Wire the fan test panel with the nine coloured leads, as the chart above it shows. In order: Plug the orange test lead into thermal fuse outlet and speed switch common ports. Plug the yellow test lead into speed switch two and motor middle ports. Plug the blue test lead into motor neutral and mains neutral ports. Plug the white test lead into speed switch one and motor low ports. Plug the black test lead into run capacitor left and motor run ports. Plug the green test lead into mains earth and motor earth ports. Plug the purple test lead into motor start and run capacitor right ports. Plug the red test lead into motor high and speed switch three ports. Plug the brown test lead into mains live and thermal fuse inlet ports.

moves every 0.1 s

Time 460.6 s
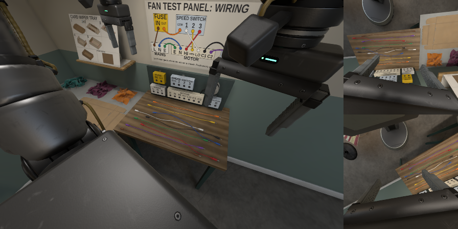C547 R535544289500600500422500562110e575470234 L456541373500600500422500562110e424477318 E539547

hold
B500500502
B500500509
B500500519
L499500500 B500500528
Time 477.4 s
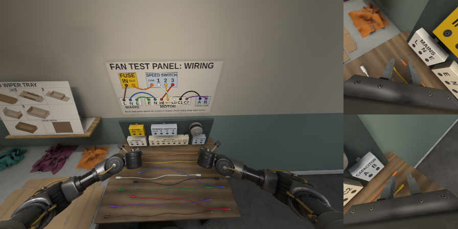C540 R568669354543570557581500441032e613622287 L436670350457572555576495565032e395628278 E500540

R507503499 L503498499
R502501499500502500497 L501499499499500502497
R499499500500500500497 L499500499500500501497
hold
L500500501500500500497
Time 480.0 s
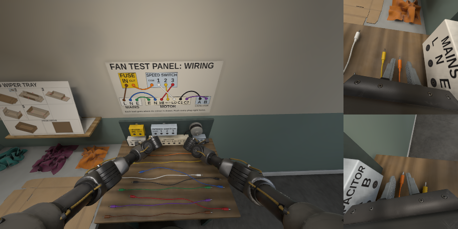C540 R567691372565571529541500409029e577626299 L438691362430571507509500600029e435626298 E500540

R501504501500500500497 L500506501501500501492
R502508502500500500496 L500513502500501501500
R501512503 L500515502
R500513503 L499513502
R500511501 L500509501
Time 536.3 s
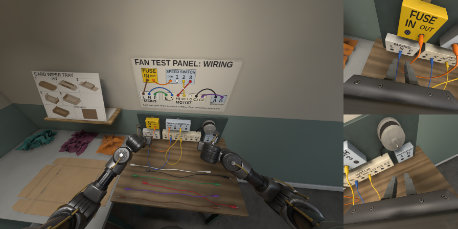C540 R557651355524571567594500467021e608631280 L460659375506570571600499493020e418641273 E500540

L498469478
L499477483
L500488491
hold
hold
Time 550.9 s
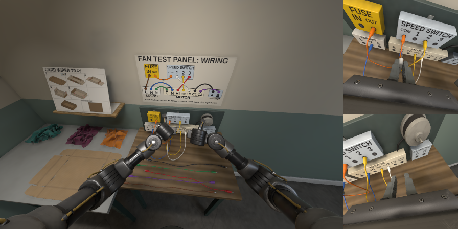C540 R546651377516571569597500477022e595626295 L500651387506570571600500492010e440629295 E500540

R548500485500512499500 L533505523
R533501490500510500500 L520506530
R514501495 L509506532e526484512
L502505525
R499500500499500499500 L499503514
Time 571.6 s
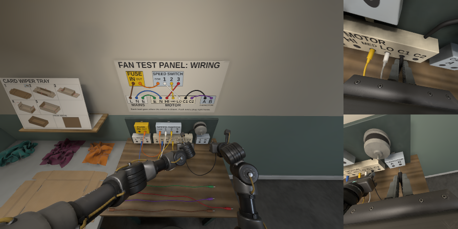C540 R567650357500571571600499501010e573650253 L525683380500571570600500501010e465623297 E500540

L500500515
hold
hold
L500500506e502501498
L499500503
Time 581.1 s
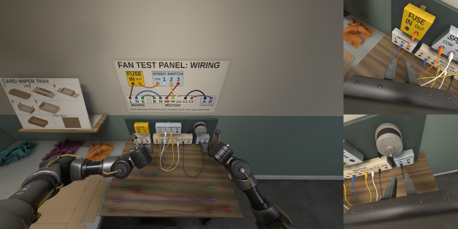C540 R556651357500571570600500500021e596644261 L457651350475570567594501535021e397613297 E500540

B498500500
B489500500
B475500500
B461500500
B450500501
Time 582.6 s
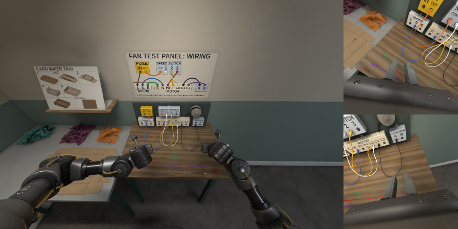C540 R556651357500571570600500500021e596644260 L457651350475570567594501535021e397612297 E500540

R500499499
hold
hold
hold
hold
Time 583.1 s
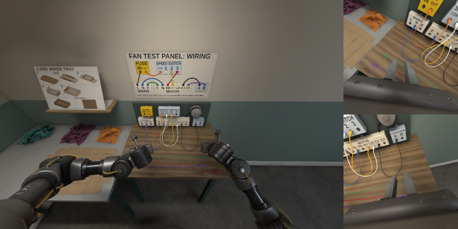C540 R556651357500571571600500500021e596644261 L457651350475570567594501535021e397613298 E500540

R500504502500504500500 L493508505500495500500
R500507502500508500500 L485515507500490500503
R504513502500513500500 L478523511500485500500
R504518503499517500503 L473528515500482499500
R506519504499519500500 L470530516500481499500
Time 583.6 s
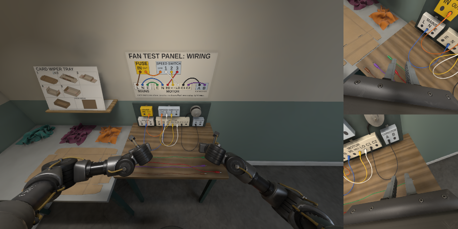C540 R556656358513571569598500482024e612630277 L448660355462570560585500553024e398616296 E500540

R504519504500519500500 L469530515500480500500
R503517503500519500500 L473528513500481500500
R503517503499519500500 L478527511500481500503
R504518503499519500500 L484525508500480500500
R504518503500519500503 L488524506500480500500
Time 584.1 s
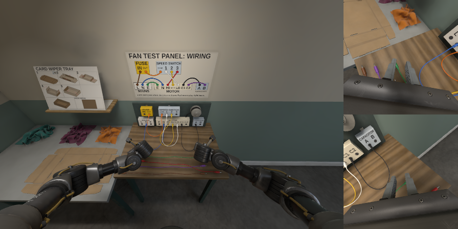C540 R559666361537571560585500448024e607625290 L435676362443571542560500580027e408624293 E500540

R504518503500519500500 L492523504500481500500
R503518503500519500500 L495522501500481500500
R503518502500518500500 L498520499501480500500
R502518501500518500500 L500519499501481500500
R502518500500519500500 L501516499500484500500
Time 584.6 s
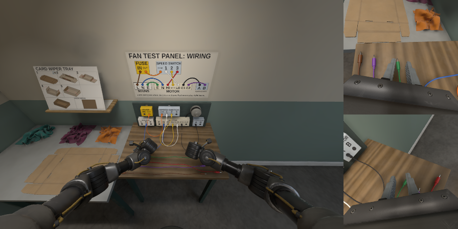C540 R561676362555571544562500422027e594627294 L433688362432571519527500596027e426628295 E500540

R502518500500519500500 L501512499500488500500
R501518500500519500500 L500506499500494500500
R500518499500519500500
R499518498500518500500
R500517499500518500500
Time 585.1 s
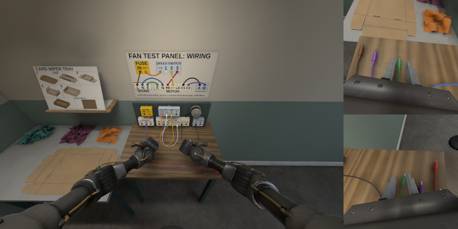C540 R561686362567571522531500405027e578629296 L433691362430571511516500599027e433628295 E500540

R500514499500515500500
R500510499500510500500
R500506499500505500500
hold
hold
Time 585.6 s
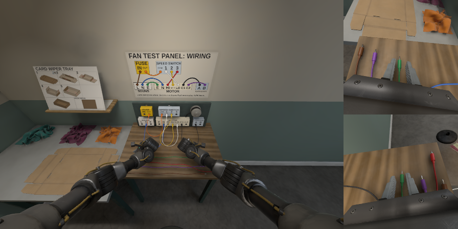C540 R561691361570571510515500401027e569628298 L433691362430571512517500599027e432628295 E500540

hold
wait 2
R500500501
R501500501 L500500500
hold
hold
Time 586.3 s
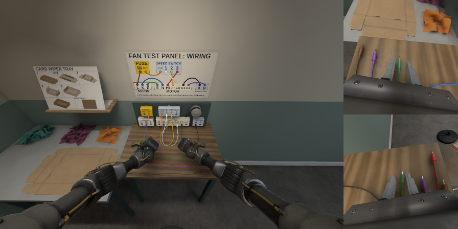C540 R562691362570571511515500401027e569628298 L433691362430571512517500599027e432628295 E500540

hold
R502507500500500500494 L498507501500501500494
R503514501500499500500 L496513502e510504496
R502515501 L497515501500501500500e511504496
R501512501 L500512500e510503497
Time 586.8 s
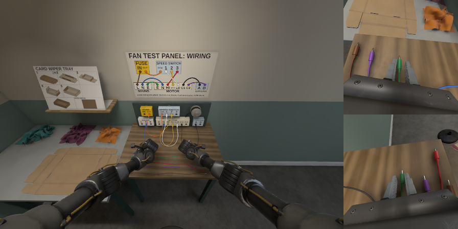C540 R563696362570571511516500401021e567628298 L431696363430571512518500598021e436629294 E500540

R500508500 L500509499e507502498
R500506500 L501506499e505501498
L500503500
hold
hold
R500500500500500500479 L500501500500500500479
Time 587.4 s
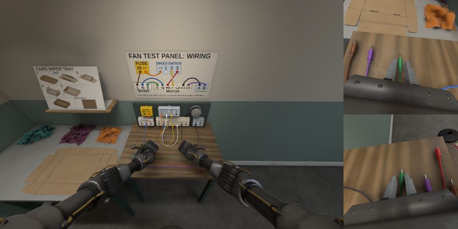C540 R563698362570571511516500401021e565628298 L432698363430571513518500598021e438630294 E500540

hold
hold
hold
hold
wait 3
R498491499 L501492500500501499500
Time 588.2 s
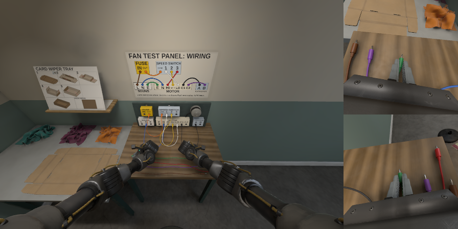C540 R563698362570571511516500401010e565628298 L432698363430571513518500598010e438630294 E500540

R496482499500498500500 L503482499500503499500
R495477500500491500500 L504476500500508500500
R493474501500484500500 L506474500500514500500
R493474501500481500500 L506474501500517500500
R493475502500480499500 L505475501500519500500
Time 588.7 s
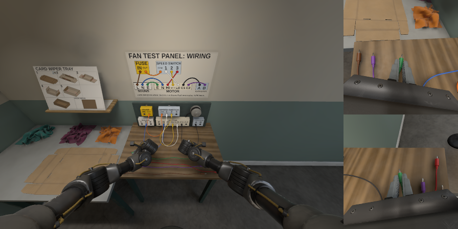C540 R560686362566571525535500406010e578629296 L435686363435571526536499593010e423628294 E500540

R491476503499480499500 L504475502500519500500
R488475503499481500500 L502476501500519500500
R485475503500481500500 L502475501500519500500
R484474502501481500500 L501474501500519500500
R483474501500481500500 L502474502500519500500
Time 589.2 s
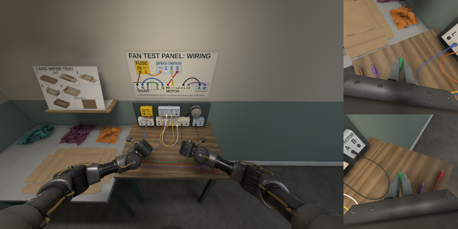C540 R554674363555571545564500423010e589626296 L436674363446571545564499577010e405623292 E500540

R482475501500481500500e512494502 L502475502500519500500
R478477502500482500500 L504476501500520500500
R475478502500483500500 L506478501500520500500
R471480500500484500500 L509481501500520500500
R468483500500485500500 L513483502500519500500
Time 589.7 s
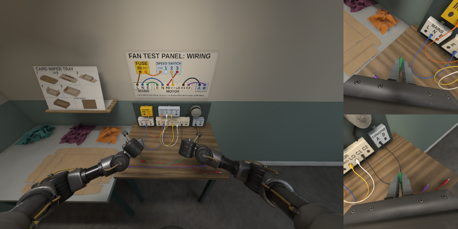C540 R540660364535571562587500451010e592625297 L439660364468572562589500546010e395624284 E500540

R463487500500487500500 L517486502500519500500
R460489500500489500500 L520488503501520500500
R458491499500490500500 L522490503501520500500
R456492498500490500500 L523490503501520500500
R456492498500490501500 L522490503501519500500
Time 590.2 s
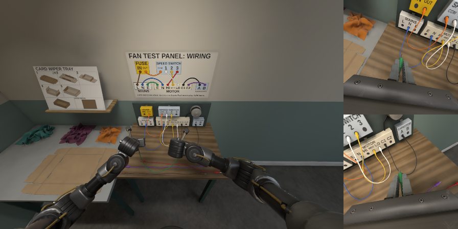C540 R519654363522571567595499470010e580624301 L450654365493572570599499510010e410640269 E500540

R456492499500490501500 L521490503501519500500
R463493499500491500500 L518492502500516500500e567515485
R471495499500493500500 L514495501500512500500e554505495
R483497499 L505497501500507501500
L502500500
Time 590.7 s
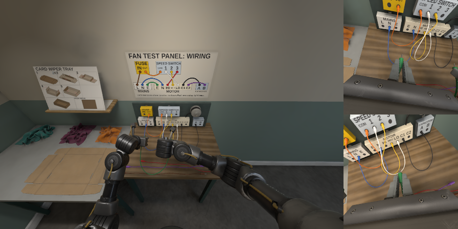C540 R501651362512571570599500484010e568623303 L458651366511571569599500484010e441648261 E500540

R500499500500499500500
R501500500
hold
hold
hold
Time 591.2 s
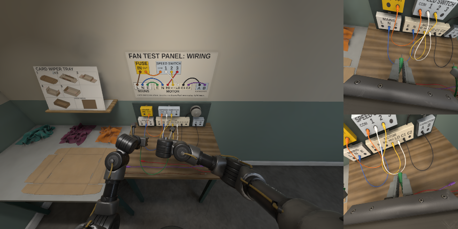C540 R501651362511571570599500485010e568623303 L458650366511571569599500484010e441648262 E500540

B504500502
B514500508
B529500516
B543501524
R499503506 L499504506 B554501530
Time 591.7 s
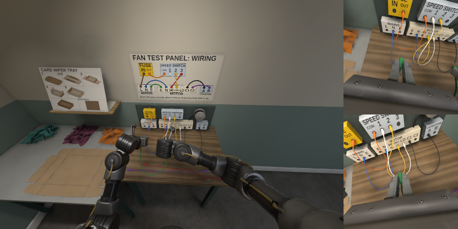C540 R501651363511570570599500485010e567623309 L458650367511571570599500484010e439648266 E500540

R498503506 B557502531
L499501501 B556502531
B551501528
B540501520
B527501515
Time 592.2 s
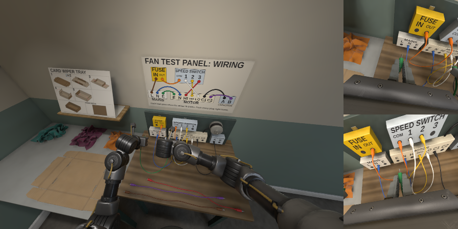C540 R501652362511571570599499484010e568623301 L458651366511572569599500484010e441647260 E500540

L502498497 B512500507
R501498496
hold
L500497497
hold
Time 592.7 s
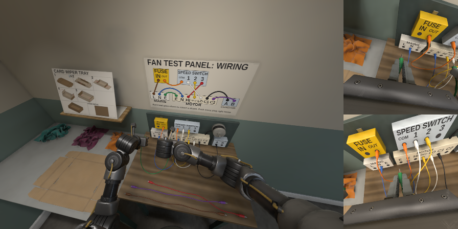C540 R501651363511571570599500485010e568623304 L458650367511571569599500484010e440648263 E500540

hold
hold
hold
hold
hold
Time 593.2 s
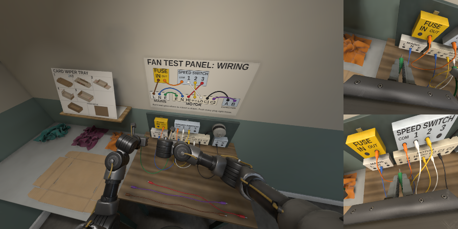C540 R501651362511571570599500484010e568623302 L459650366511571569599500484010e441647262 E500540

hold
hold
hold
hold
hold
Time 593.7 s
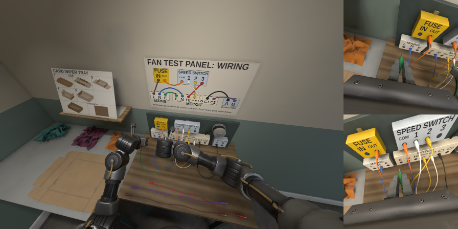C540 R501651362511571570599500484010e568623302 L458650366511571569599500484010e441647262 E500540

hold
hold
hold
hold
R503505511 L500499501
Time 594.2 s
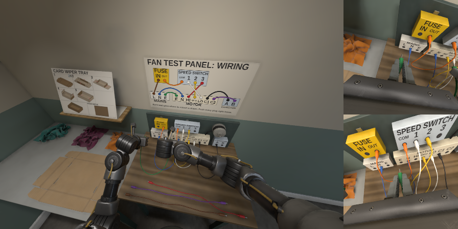C540 R501651362511571570599500484010e568623302 L458650366511571569599500484010e441647262 E500540

R505512522 L501499502
R506527528 L501500504e494498505
R505542528 L501501506e491498507
R505548527 L501500506e494498507
R504547524500500501500 L502499506e496498506
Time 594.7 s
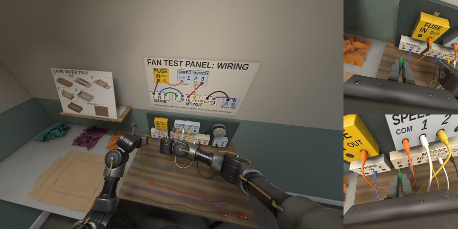C540 R503665375512571570599499484010e567620306 L459650368511571569599500484010e438647264 E500540

R503543518 L501499505e495498506
R502536514 L501500505e494498506
R501521510 L501500504e494498505
R500507505 L501499503501500499500e495499504
R500501502 Le497500502
